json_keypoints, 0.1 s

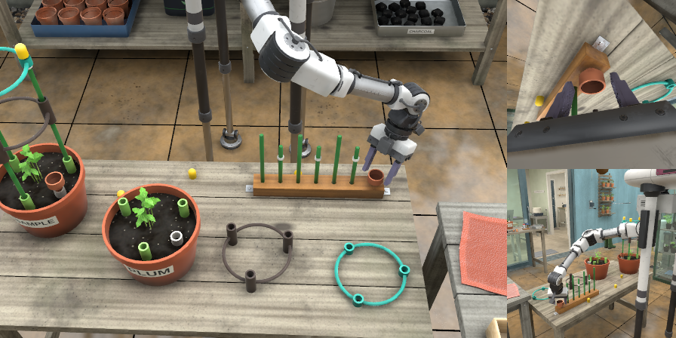R 516 433 71, 35 -24 -91, 56 83 0, 60. Base. Camera 1510 331 1218, -63 -15 -76, -20 98 -3
{"arm": {"points": [473.9, 461.8, 180.2, 493.6, 400.4, 71.5, 538.0, 466.5, 71.3]}, "base": [0.0, 0.0, 0.000]}

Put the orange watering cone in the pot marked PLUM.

{"arm": {"points": [478.9, 457.7, 165.9, 499.4, 396.5, 57.2, 543.8, 462.5, 57.5]}}
